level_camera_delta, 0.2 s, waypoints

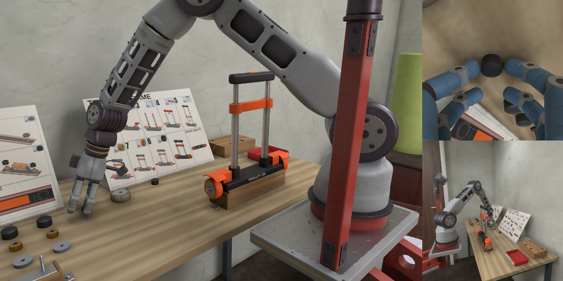R -346 405 763, -34 93 -11, 31 0 -95, 25, tips 18 -21 145, 18 20 145, -18 20 145, -18 -20 145. Base. Camera 426, 0 28 96, 100 0 0

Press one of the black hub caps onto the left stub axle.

R501500501501501501497t500503500i500497500m500497500r500503500 B500500500
